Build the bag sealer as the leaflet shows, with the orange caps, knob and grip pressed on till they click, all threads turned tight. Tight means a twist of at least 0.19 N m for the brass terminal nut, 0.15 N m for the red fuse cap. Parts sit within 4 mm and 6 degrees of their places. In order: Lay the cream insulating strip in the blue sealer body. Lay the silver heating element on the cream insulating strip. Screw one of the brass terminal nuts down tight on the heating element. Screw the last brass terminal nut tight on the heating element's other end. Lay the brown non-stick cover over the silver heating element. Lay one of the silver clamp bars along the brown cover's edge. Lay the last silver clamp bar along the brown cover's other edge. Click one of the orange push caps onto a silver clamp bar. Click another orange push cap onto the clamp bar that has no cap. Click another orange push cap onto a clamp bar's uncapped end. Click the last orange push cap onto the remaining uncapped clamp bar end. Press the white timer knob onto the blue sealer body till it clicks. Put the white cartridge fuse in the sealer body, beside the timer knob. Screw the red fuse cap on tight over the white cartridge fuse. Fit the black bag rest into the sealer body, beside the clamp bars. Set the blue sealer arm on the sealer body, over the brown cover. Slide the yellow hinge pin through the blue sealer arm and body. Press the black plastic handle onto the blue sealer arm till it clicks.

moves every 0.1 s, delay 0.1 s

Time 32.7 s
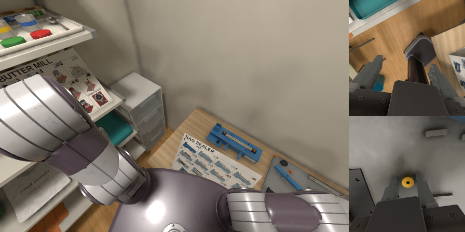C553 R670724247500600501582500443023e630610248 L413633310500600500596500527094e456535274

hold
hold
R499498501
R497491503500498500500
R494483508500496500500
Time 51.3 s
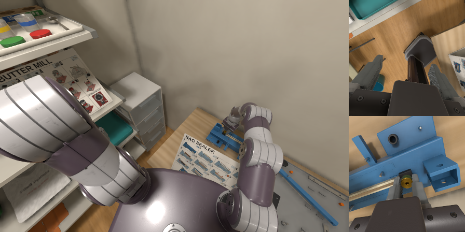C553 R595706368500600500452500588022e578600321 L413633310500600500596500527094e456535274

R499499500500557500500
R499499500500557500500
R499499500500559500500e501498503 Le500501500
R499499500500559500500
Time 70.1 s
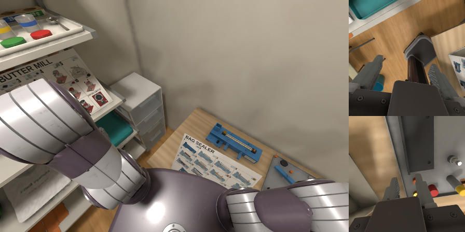C553 R621710250501600501574500433034e620584246 L413633310500600500596500527094e457536274

R475511462498491500500
R484511476498492500500
R492507489
R497503497
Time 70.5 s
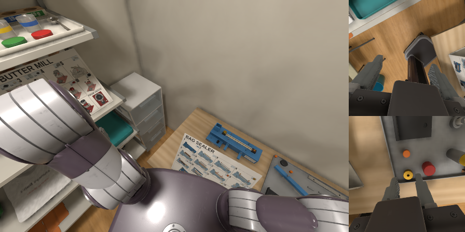C553 R612715236501600501581500442034e619589233 L413633310500600500596500527094e457536274

hold
hold
hold
hold
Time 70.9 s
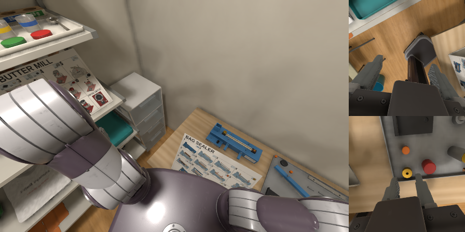C553 R612715235501600500581499442034e619589233 L413633310500600500596500527094e457536274

hold
R499499501
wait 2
Re504501497 Le499497501
hold
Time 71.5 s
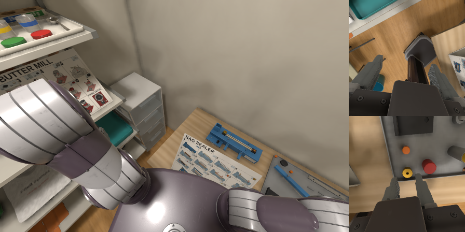C553 R611715235501600500581499442034e619589233 L413633310500600500596500527094e457535274

R500505500
R500514500
R500519500
R500517500
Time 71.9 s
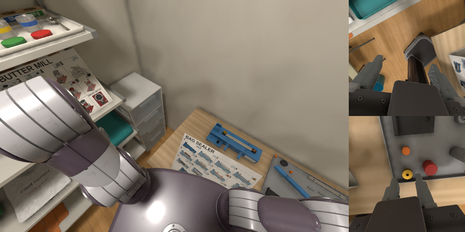C553 R612719235500600500581500442034e621595233 L413633310500600500596500527094e457535274

R500513500
R500509500
R500505501
R499502501
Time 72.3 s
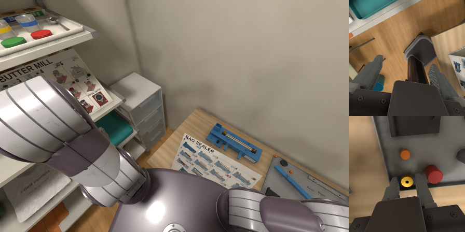C553 R612725235500600500581500442034e622599233 L413633310500600500596500527094e456535274

R499500500500500500466
hold
hold
hold
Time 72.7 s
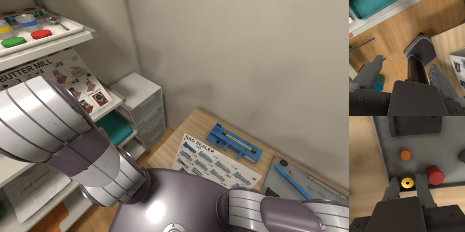C553 R612725235500600500581500442034e622600232 L413633310500600500596500527094e456535274

hold
hold
hold
hold
R500494501
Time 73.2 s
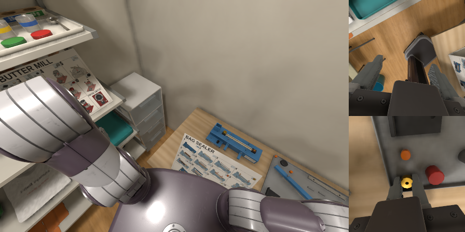C553 R612725235500600500581500442022e622600232 L413633310500600500596500527094e456535274

R500484501
R502476510500495500500
R506472526500488500500
R510474541500481500500
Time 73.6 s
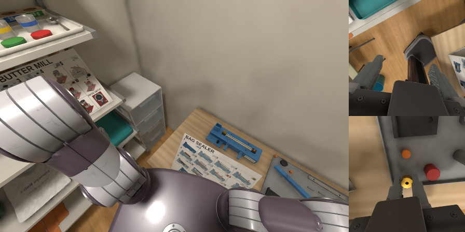C553 R612718238501600500584499446022e621590240 L413633310500600500596500527094e456535275

R514479553501475500500
R515485558501472500500
R515489557501470500500
R514490557501472500500
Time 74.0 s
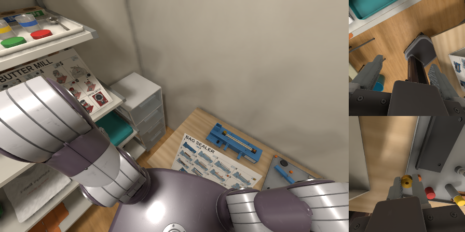C553 R618710260501600499598499481022e618583264 L413633310500600500596500527094e456535274

R515490558501476500500e491492546 Le500501500
R515490559501476500500e489494542
R515491557500475500500e486497536
R514491553500473500500e485500530 Le500499501
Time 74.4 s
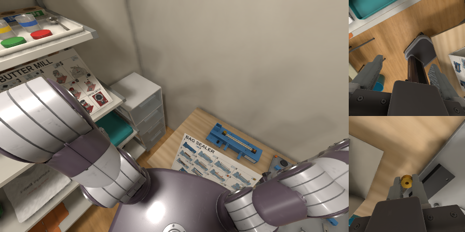C553 R625705285500600500598500519022e613580282 L413633310500600500596500527094e457536274

R512492550501470500500
R512492550501469500500
R513492554501470500500
R514492557501472500500
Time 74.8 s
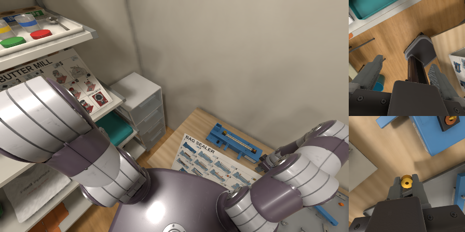C553 R631702308501600500581500559022e608582293 L413633310500600500596500527094e457535274

R514494557501475500500
R512498548501480500500
R508503534501486500500
R504504518501492500500
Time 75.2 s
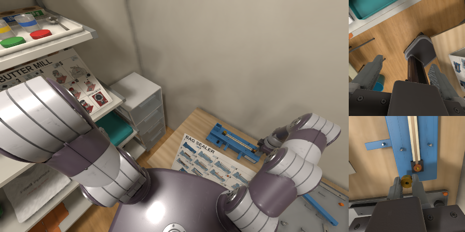C553 R636701330500600499556500583022e606589301 L413633310500600500596500527094e456535274

R502502507
hold
hold
hold
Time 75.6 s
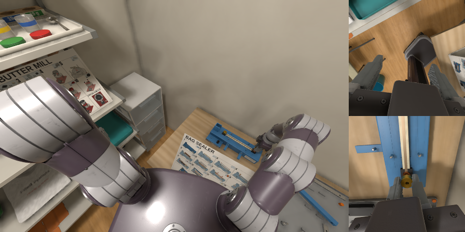C553 R637702333500600500552500585022e606591302 L413633310500600500596500527094e456535274

hold
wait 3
R499502498
R499505498
R500509499
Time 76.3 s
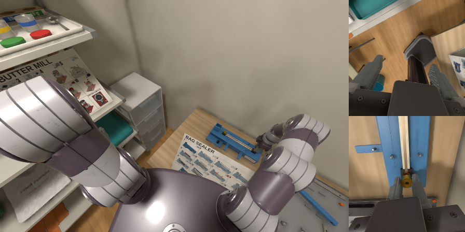C553 R637703333500600500552500585022e607592302 L413633310500600500596500527094e456535274

R500511499
R499507499
hold
hold
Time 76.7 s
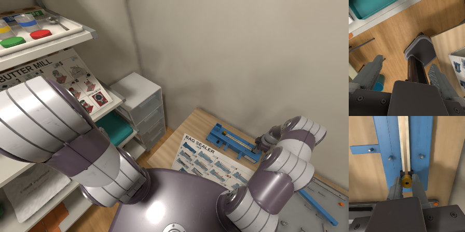C553 R637706333500600500552500585022e607594303 L413633310500600500596500527094e456535274

R498500499500524500500
R498499500500548500500
R498499500500557500500
R498499500500558500500
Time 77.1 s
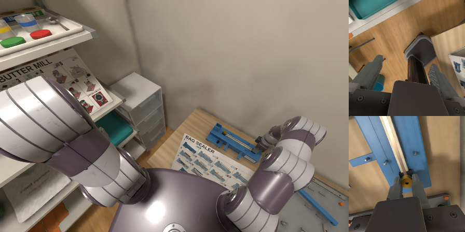C553 R637706333500600500584500554022e607594303 L413633310500600500596500527094e456535274

R498499500500559500500
R499499500500558500500
R499499500501558500500
R499499500501559500500
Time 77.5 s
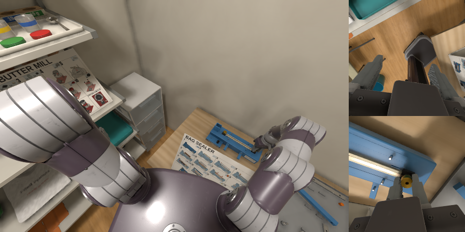C553 R637706333500600500595500468022e607594303 L413633310500600500596500527094e456535274

R499499500500557500500
R499499500500557500500
R499499500501558500500
R500499500501558500500
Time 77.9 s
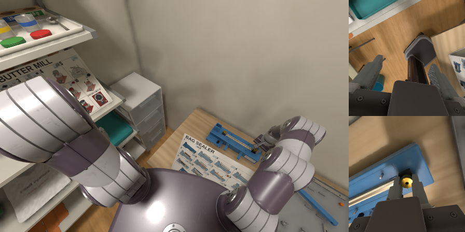C553 R637706333501600500536500407022e607594303 L413633310500600500596500527094e456535274

R500499499501557500500
R500499499501557500500
R500499499501558500500
R500499499501557500500
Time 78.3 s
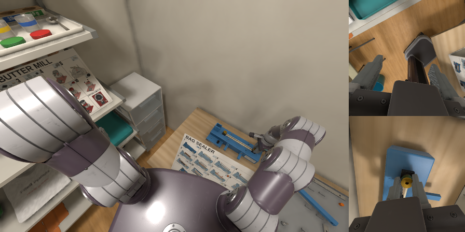C553 R637706333501600500452500412022e607594302 L413633310500600500596500527094e457535274

R499499499501558500500
R499499499501558500500
R499499498500557500500
R499499498500556500500
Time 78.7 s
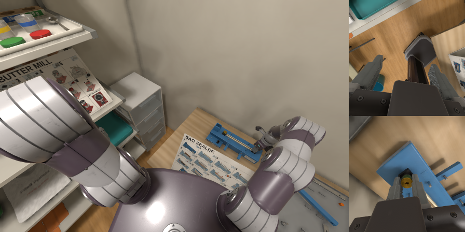C553 R637706333500600500402500481022e606594302 L413633310500600500596500527094e456535274

R499499498500548500500
R499499498500537500500
R499499498500521500500
R498499498500507500510
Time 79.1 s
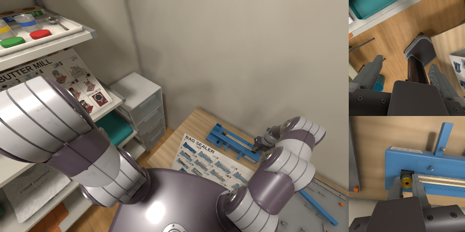C553 R637706333500600500410500544022e607594302 L413633310500600500596500527094e456535274

hold
R499499499
hold
R500499500500496500500
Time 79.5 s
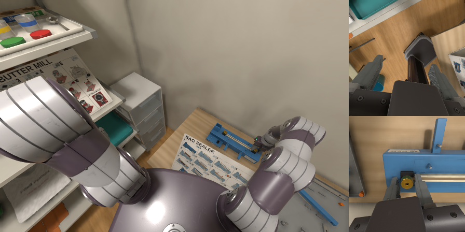C553 R637706333500600500411500546032e607595302 L413633310500600500596500527094e456535274

R500499499500475500500
R499499499500454500500
R499499499500444500500
R499499499500443500500
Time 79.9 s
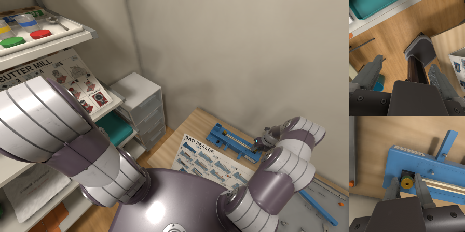C553 R637706333500600500400500501032e607595302 L413633310500600500596500527094e456535274

R500499499500443500500
R500499499500443500500
R499499499500442500500
R499499500500443500500
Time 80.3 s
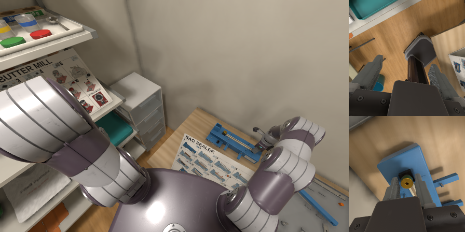C553 R637706333501600500435500424032e606595302 L413633310500600500596500527094e456535274

R499499500500443500500
R500499499500443500500
R500499499500443500500
R500499499500442500500
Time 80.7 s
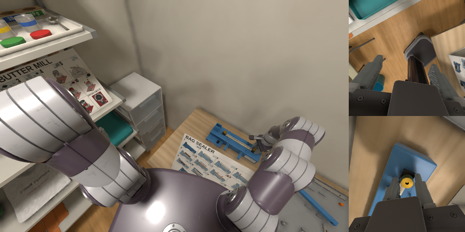C553 R637706333501600500516500401032e607595302 L413633310500600500596500527094e456535274

R499499499500442500500
R499498499500443500500e502497502 Le500501500
R500498500500442500500
R500499499500442500500
